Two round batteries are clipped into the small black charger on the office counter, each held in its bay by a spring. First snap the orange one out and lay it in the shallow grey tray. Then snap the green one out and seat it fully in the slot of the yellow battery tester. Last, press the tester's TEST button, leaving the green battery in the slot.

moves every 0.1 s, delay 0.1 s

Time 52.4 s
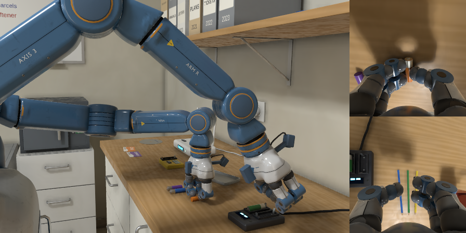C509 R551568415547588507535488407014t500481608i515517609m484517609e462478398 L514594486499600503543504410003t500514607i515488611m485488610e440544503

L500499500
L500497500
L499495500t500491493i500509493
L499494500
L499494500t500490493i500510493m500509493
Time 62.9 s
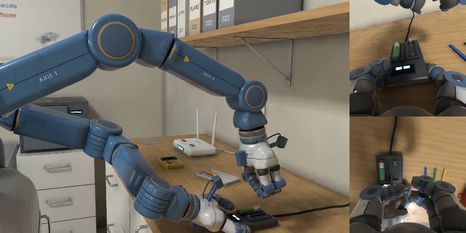C509 R546572440516599501539494408010t500483608i515515610m485515610e468495414 L530593441584539538535514407067t500545615i515461617m485450617e445554485

R486510523498499511500 L491500492e502497497
R487510519498500508500 L495499495
R488509514499500506500 L498499498
R491506510500500504500
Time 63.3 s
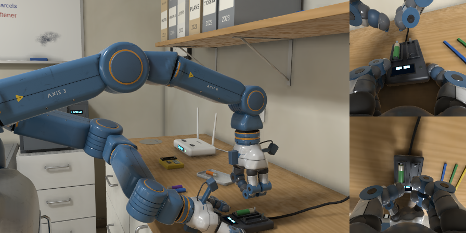C509 R540577448503600498540497408010t500483608i515515610m485515610e470505419 L528593439584539538535514407068t500545615i515461617m485450617e445553484

R494504505500500502500
hold
hold
R500499500
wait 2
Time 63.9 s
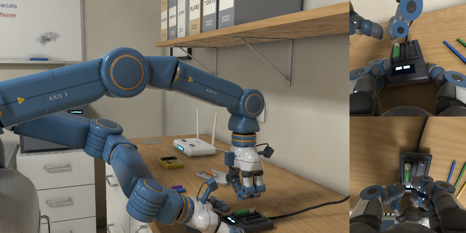C509 R539578450501600498540497408010t500483608i515515610m485515610e470506419 L528593439584539538535514407067t500545615i515461617m485450617e445553484

hold
hold
hold
L499499499
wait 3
R503510502500501500500 Lm501515498
R506520503500502500500
R505521502
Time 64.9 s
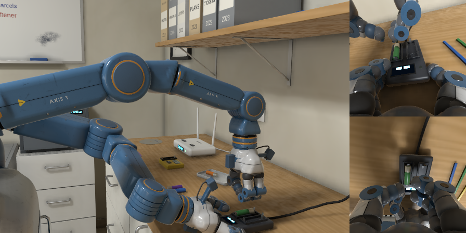C509 R540582451501600498539497408010t500483608i515515610m485515610e471512420 L528593439584539538535514407067t500546615i515461617m484450616e445553484

R503515501 Lm502513499
R501511501 Lt500493499i500499500
R500510500 L499499500i500498500m502512499
R499506500 Lt500494499
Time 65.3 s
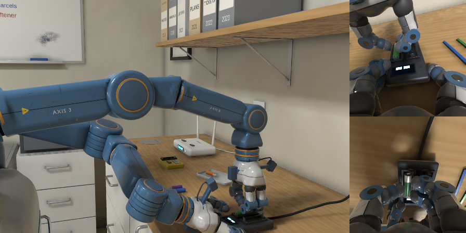C509 R541588451501600498539497408010t500483608i515515610m485515610e472517420 L528593439584539538535514407068t500546615i515461617m485450616e445553484

Lm501511499
Li500498500
hold
Lt500494500
hold
Lm502510500
hold
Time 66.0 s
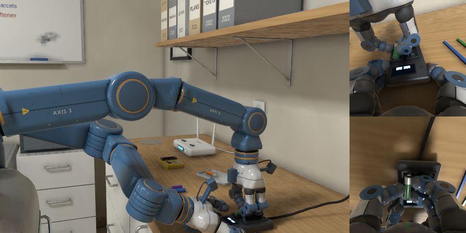C509 R541589451501600498539497408010t500483608i515515610m485515610e472517420 L528593439584539538535514407070t500547615i515459617m485450616e445553484

Lm502511499
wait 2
Rt500505500i500494502m500494502
hold
Ri500493501m500497500
R499499500t500503500i500499499m500501498
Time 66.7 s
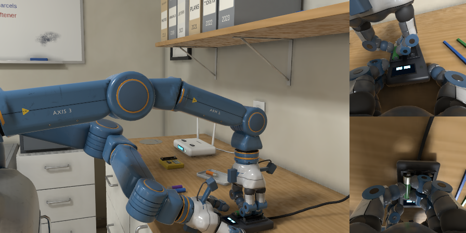C509 R541588451501600498539497408003t500487608i515512612m485512612e472517420 L528593439584539538535514407070t500547615i515459617m485450616e445553484

Rt500502498i500497497m500496497
hold
Rt500503498i500495498m500494500
Rt500503497i500494498
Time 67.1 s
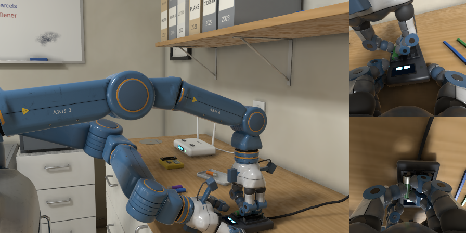C509 R541588451501600498539497408003t500487608i515512612m485512611e472517420 L528593439584539538535514407070t500547615i515459617m485450616e445553484

R499501500
R499502500t500504497i500494497m500495497
R499503500
R499504500t500506496i500494496m500494496
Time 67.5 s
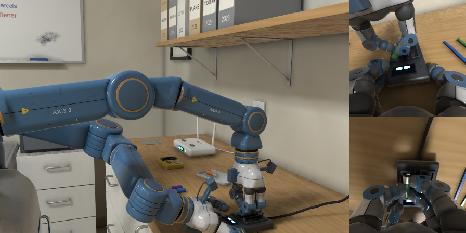C509 R541588451501600498539497408002t500486608i515511612m485511613e472517420 L528593439584539538535514407070t500547615i515459617m485450616e445553484

hold
hold
R499505500501500501500t500507495i500493495m500493495
R499506500
R499507500502501501500i500492494m500492495
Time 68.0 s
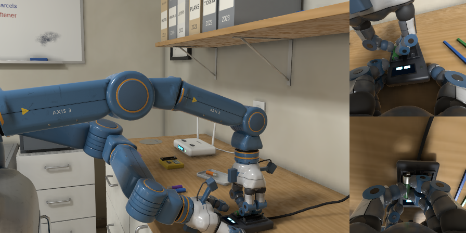C509 R541588451501600499539498408002t500486608i515511612m485511613e472517420 L528593439584539538535514407070t500547615i515459617m485450616e445553484

R499508500502501501500
Rt500508494i500491494m500491494
R499508500501500501500
hold
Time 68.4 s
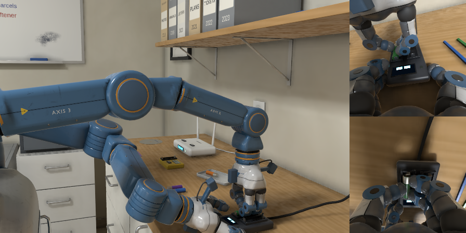C509 R541588451500600501539501408002t500486608i515511612m485511613e472517419 L528593439584539538535514407070t500547615i515459617m485450616e445553484

Rt500509493i500490492m500490493
hold
hold
R499505500499500501500t500510492i500488491m500489492
R499502500498500500500
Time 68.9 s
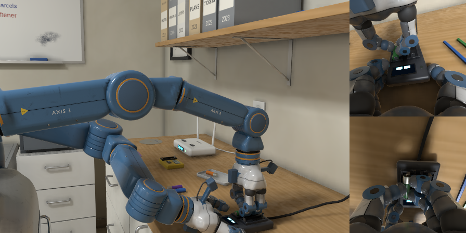C509 R541588451500600501539501408002t500486608i515511612m485511613e473517419 L528593439584539538535514407070t500547615i515459617m485450616e445553484

R499500500
R499499500498500499500t500511491m500488491
R500496498495500498500
R501494497493501497500i500487490
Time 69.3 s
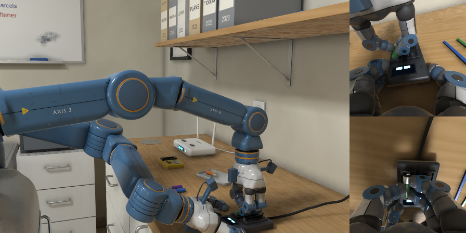C509 R541588450502600496539496408002t500486608i515511612m485511613e472517420 L528593439584539538535514407070t500547615i515459617m485450616e445553484

R500493499493501497500
R499493500495500498500
R499495501
R499496501
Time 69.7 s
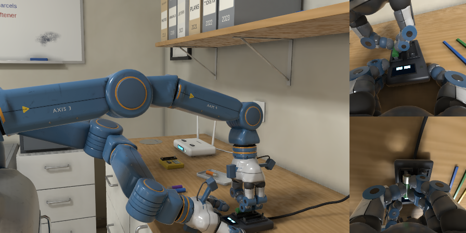C509 R541586450505599489538488408002t500486608i515510613m485511613e470517423 L528593439584539538535514407070t500547615i515459617m485450616e445553484

hold
hold
hold
R499499500501500501500
R499498501503500501500
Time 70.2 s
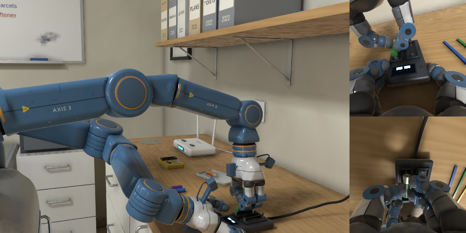C509 R541585451504599490538489408002t500486608i515510613m485511613e470517422 L528593439584539538535514407070t500547615i515459617m485450616e445553484

R499498501504500501500
R499498500504500502500
R500499500503500501500
R500499500
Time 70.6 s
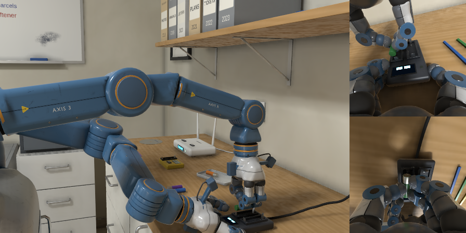C509 R541585451502600495538495408002t500486608i515510613m485510613e471516421 L528593439584539538535514407070t500547615i515459617m485450616e445553484

hold
hold
hold
R499498501500498500500
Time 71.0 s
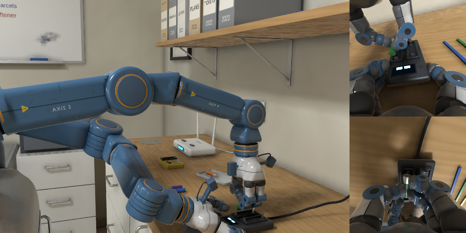C509 R541585451502600495538495408002t500486608i515510613m485510613e471515421 L528593439584539538535514407070t500547615i515459617m485450616e445553484

R498497504500497500500
R497495508500494500500
R496495511500491499500
R496497513501489499500
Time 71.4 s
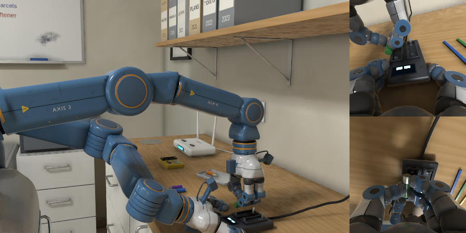C509 R540583454503600495546495412002t500486608i515510613m485510613e470514422 L528593439584539538535514407070t500547615i515459617m485450616e445553484

R495498514501488498500
R494499515501487498500
R494499516501486497500t500511491i500487489m501488490
R493500515501484497500
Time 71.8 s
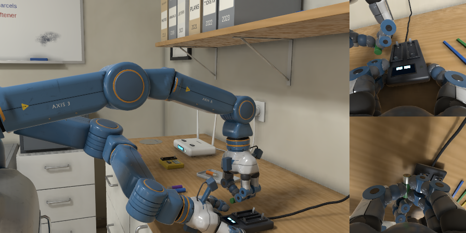C509 R538583461507600498563494422002t500486608i515510613m485510613e468512425 L528593439584539538535514407070t500547615i515459617m485450616e445553484

R493500514501483497500
R493501514501484497500 Lt500493499m503511500
R493501515501483497500
R492501514500482498500
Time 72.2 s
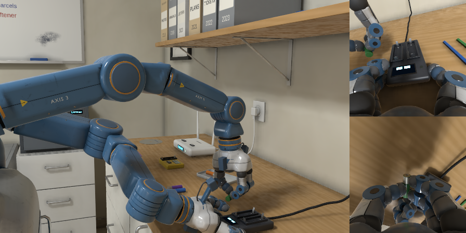C509 R535584467511599502580492441002t500486608i515510613m485510613e466507426 L528593439584539538535514407070t500547615i515459617m485450616e445553484

R492502514500482498500
R492502514499482499500
R492502513499482499500
R491503513499483500500
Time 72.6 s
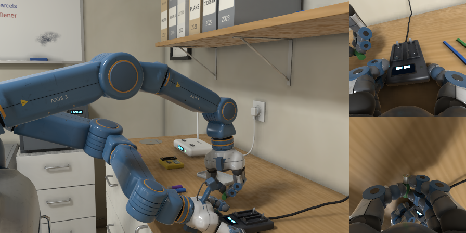C509 R531585473512599504593490466002t500486608i515510613m485510613e465507428 L528593439584539538535514407070t500547615i515459617m486450616e445553484

R491503513498483500500
R491503513498482501500
R489503512498482502500
R490503511498483502500
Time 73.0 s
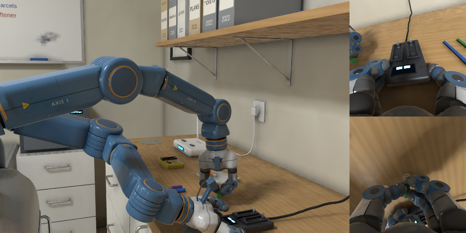C509 R527586479510599504599491492002t500486608i515510613m485510613e464510430 L528593439584539538535514407070t500547615i515459617m486450616e445553484

R489504511498484502500
R489504511498485502500
R488504511498485502500
R487504510498486502500
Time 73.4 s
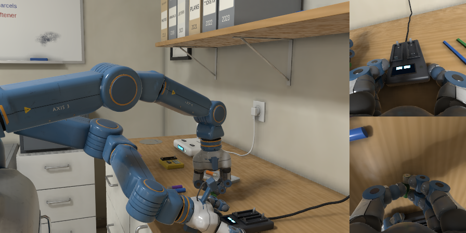C509 R522588484506600503598494517002t500486608i515510613m485510613e463514433 L528593439584539538535514407070t500547615i515459617m486450616e445553484

R487504508498487502500
R487506506499488501500
R487506504499489501500 Lm501512499
R490504502500493500500
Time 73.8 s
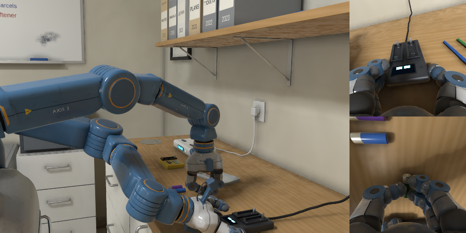C509 R517591487503600501594496535002t500486608i515510613m485510613e462514435 L528593439584539538535514407070t500547615i515459617m486450616e445553484

R494503500500496500500
R497502499
R499503499
R500503500
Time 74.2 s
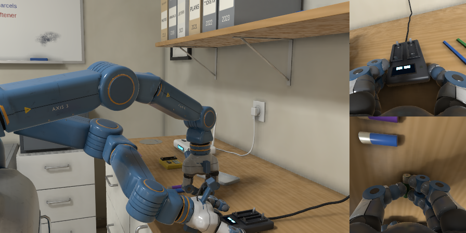C509 R515593487503600501592497538002t500486608i515510613m485510613e461513435 L528593439584539538535514407070t500547615i515459617m485450616e445553484

R499502500
R499501500
hold
Rt500511492i500486488
hold
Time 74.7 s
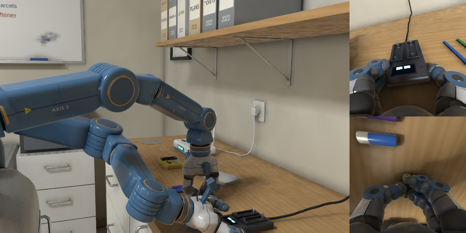C509 R515593487503600501592497538002t500486608i515510612m485510613e461513435 L528593439584539538535514407070t500547615i515459617m485450616e445553484

Rt500508495i500489492m500490493
Rt500503498i500497498m500497498
Rt500500499i500501499m500501499
Rt500499499i500503498m500503498
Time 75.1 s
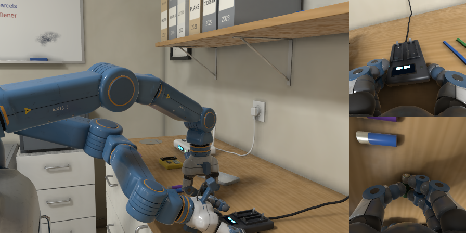C509 R515593487503600501592497538002t500486609i515510612m485510612e461513435 L528593439584539538535514407070t500547615i515459617m485450616e445553484

Rt500498499i500505499m500506499
Rt500497500i500506500m500506500
Rt500495500i500506499m500506499
Ri500504499
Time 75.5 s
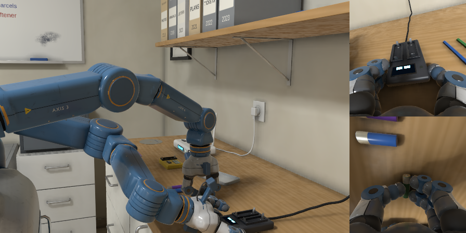C509 R515593487503600501592497538008t500484608i515514611m485514611e461513435 L528593439584539538535514407070t500547615i515459617m485450616e445553484

Rt500498500i500503499
hold
Ri500501500
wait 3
R499497500
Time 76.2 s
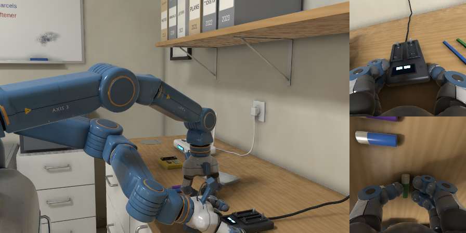C509 R515593487503600501592497538014t500481608i515517610m485518610e461513435 L528593439584539538535514407070t500547615i515459617m485450616e445553484

R499493500
R500489500
R502482499501501499500
R506474499501502498500
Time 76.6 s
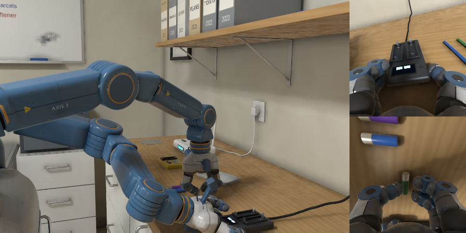C509 R516589487504600502593496538014t500481608i515517610m485518610e461510434 L528593439584539538535514407070t500547615i515459617m485450616e445553484

R514466496502504496500
R523461492504506494500 Lm501511499
R531464485505507492500
R535470480505508491500
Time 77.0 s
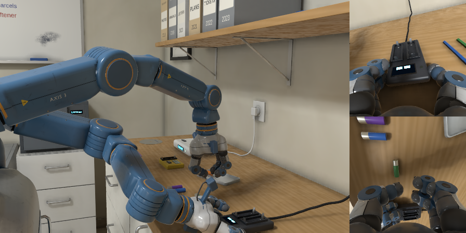C509 R526573483513599506595486530014t500481608i515517610m485518610e462503430 L528593439584539538535514407070t500547615i515459617m485450616e445553484

R536477474505508491500
R536482469506508490500
R533486464506509490500
R530489460505509491500
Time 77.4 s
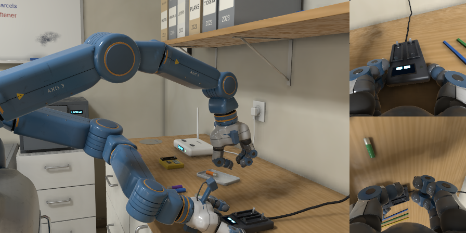C509 R541565470528595512594471515014t500481608i515517610m485518610e464495421 L528593439584539538535514407070t500547615i515459617m485450616e445553484

R525491457504509492500
R521493454503509493500 L500499501
R515494452503509494500 L502499506
R511495450502509495500 L505499512
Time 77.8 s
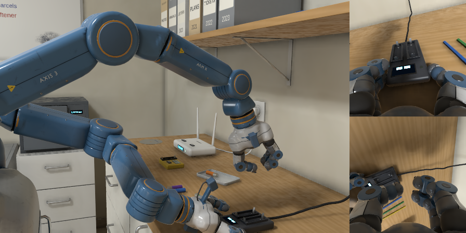C509 R551562450539591513592460500014t500481608i515517610m485518610e465487410 L529593440584539538535514407070t500547615i515459617m485450616e445553485

R506495449502509497500 L508499517
R500496449502509499500 L510499521500501500500
R494496449501509499500 L511499523
R490495450501508499500 L512499524500501500500
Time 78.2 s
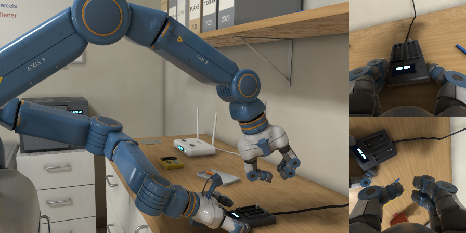C509 R552561428544589510589457487014t500481608i515517610m485518610e463479399 L533593449584539537534514407070t500547615i515459617m485450616e444551490

R485494452501507500500 L513500525
R480494454501507500500 L513499526500501500500
R478493460501506500500 L513499526
R478493468501505499500 L512499525500501500500
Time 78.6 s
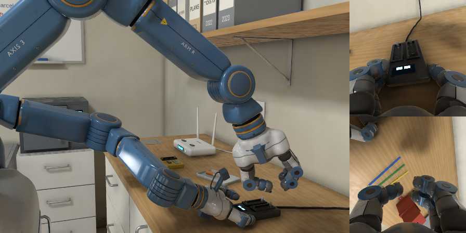C509 R545558408545589507587457477014t500481608i515517610m485518610e456469388 L539593460585539536533514407070t500547615i515459617m485450616e443550495

R483495478 L511499524
R490497488500502500500 L510499522
R495499494500501500500 L509499518499501500500e497501507
L508499515e497501506
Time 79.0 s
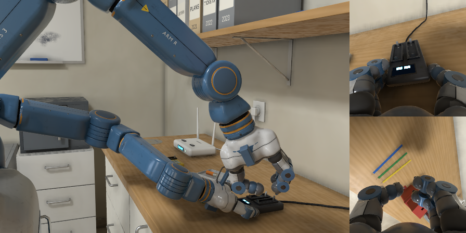C509 R540557401547588506586456474014t500481608i515517610m485518610e452465385 L544593470585539535532514406070t500547615i515459617m485450616e441549499

L504499509e498502503
Le499501501
R500499500
hold
Lt500495499m502508500
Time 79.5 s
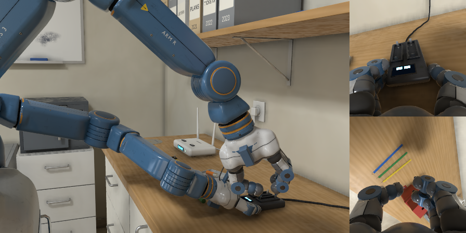C509 R540557401547588506586456474014t500481608i515517610m485518610e452465385 L545593472585539535532514406070t500547615i515459617m485450616e440549500

Lt500498500m501503500
Lt500501500m500500501
Lt500501501i500498501m500499501
Lt500502501i500497501m500498500
Lt500502501i500496501m500498500
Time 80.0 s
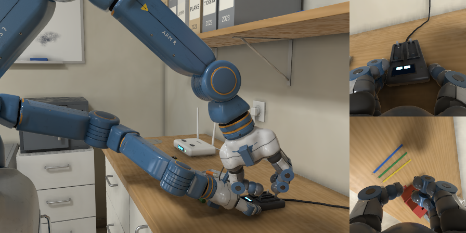C509 R540557401547588506586456474014t500481608i515517610m485518610e452465385 L545593472585539535532514406073t500549615i515457617m485448617e440549500

Lt500506501i500493501m500495500
Lt500510500i500488500m500493500
Li500489500m500495501
Li500491499
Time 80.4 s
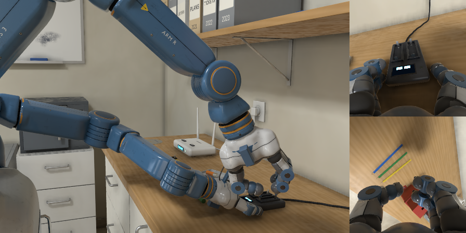C509 R540557401547588506586456474014t500481608i515517610m485518610e452465385 L545593472585539535532514406089t500556616i515448618m485443617e440549500

hold
Lt500501500m500501500
hold
hold
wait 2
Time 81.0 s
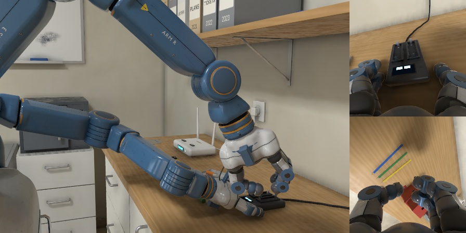C509 R540557401547588506586456474014t500481608i515517610m485518610e452465385 L545593472585539535532514406094t500559616i515443617m485443617e440549500

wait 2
L499499500
L497493499
L495486499
L491480498
L489479498
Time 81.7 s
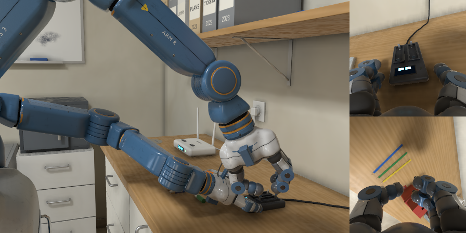C509 R540557401547588506586456474014t500481608i515517610m485518610e452465385 L542587472585539535532514406094t500559616i515443617m485443617e440546502

L490483499
L493489499
L496494499
hold
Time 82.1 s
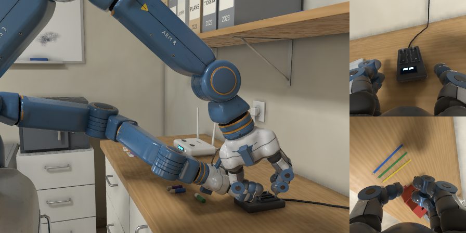C509 R540557401547588506586456474014t500481608i515517610m485518610e452465385 L539582471585539535532514406094t500559616i515443617m485443617e439543505

hold
hold
L498497501501502501500t500494500i500506500m500506500
L497495502502504503500t500489500i500511500m500511500
L495493503503505505500t500488499i500512499m500512499
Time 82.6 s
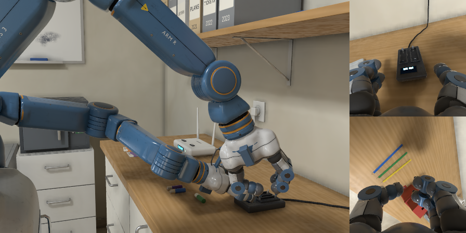C509 R540557401547588506586456474014t500481608i515517610m485518610e452465385 L539581471585540533530515406089t500557616i515445617m485445617e439541507

L493492504503507507500t500488496i500512496m500512496
L492492506503509508500t500488494i500512494m500512494
L491493506504509508500t500487493i500513493m500513493
L490495506504510509500t500488495i500512495m500512495
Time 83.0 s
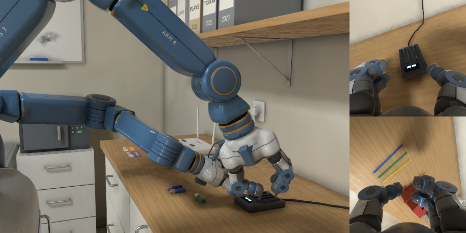C509 R540557401547588506586456474014t500481608i515517610m485518610e452465385 L536578473584548526517522404060t500542612i515460613m485460613e435534513

L491496506504510510500t500488497i500512497m500512497e492483513
L491496508505511510500t500489499i500511499m500511499e491483512
Re502498501 L491497507505511511500t500489499i500512499m500512499e491481510
L491497507505512511500t500489500i500510500m500510500e492478508
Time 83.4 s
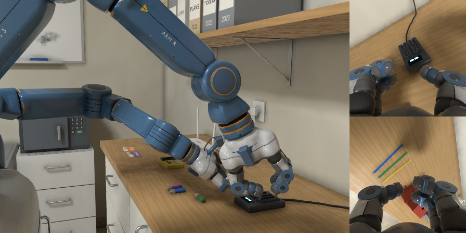C509 R540556401547588506586456474014t500481608i515517610m485518610e452464385 L532576476580558516498530405034t500529609i515472610m485472610e432526518

L490500508505512512500t500496498i500503499m500503499e493480506
L491498508505512512500t500498500i500502500m500502500e493480505
L491498508505512512500t500497499i500503499m500503499e495482503
L490501507506512512500t500495498i500505498m500505498e496487502
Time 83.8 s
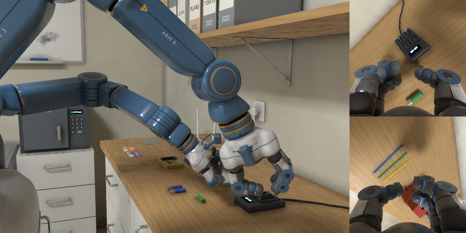C509 R540557401547588506586456474014t500481608i515517610m485518610e452465385 L528576480570571508475535410022t500523608i515478609m485478609e429518520

L491501508506513512500t500498500i500502500m500502500e498489500
L491501507505513512500t500499500i500501500m500501500
L491500508505512512500t500496497i500504498m500504498
L491502507506512512500t500500501i500501500m500500501
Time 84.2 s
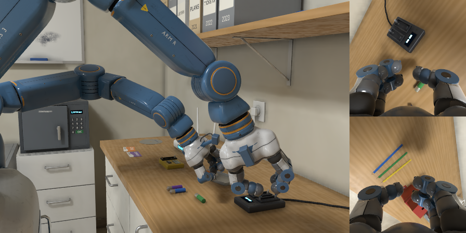C509 R540557401547588506586456474014t500481608i515517610m485518610e452465385 L524577483557582502452535420016t500520607i515481609m485481609e428514520

L492502507506512512500t500497499i500503499m500502499
L491503507505512511500t500501502i500500501m500500501
L491503507505512511500t500499500m500501500
L491504507505512511500t500501501m500500501
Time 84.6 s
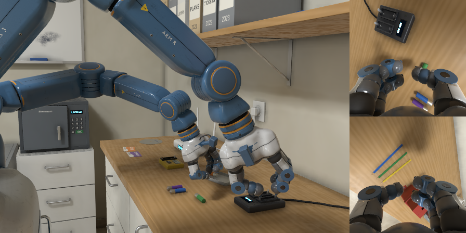C509 R540557401547588506586456474014t500481608i515517610m485518610e452465385 L520578486542591499433531433013t500518607i515483608m485483609e429513519

L492504506505511511500
L492505507505510510500
L492505507504510509500
L492506506504509509500
